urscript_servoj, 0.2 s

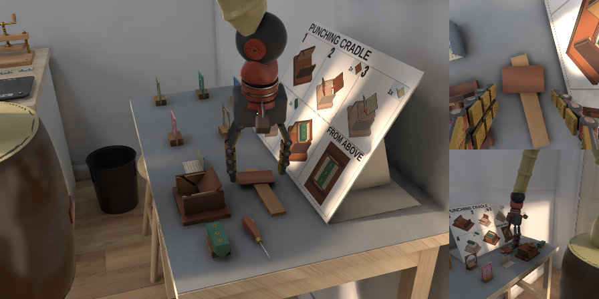R joints 11 28 27 100 26 28 -111, 566 -43 50, 5 20 -98, 97 -24 0, 84. Torso joints 254. Camera 298 -777 509, 23 85 -47, 96 -29 -4
servoj([0.1869, 0.4850, 0.4676, 1.7391, 0.4602, 0.4812, -1.9323])
rq_move(92)
set_torso([0.254])

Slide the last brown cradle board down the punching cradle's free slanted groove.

servoj([0.1851, 0.5069, 0.4827, 1.7247, 0.4776, 0.4626, -1.9558])
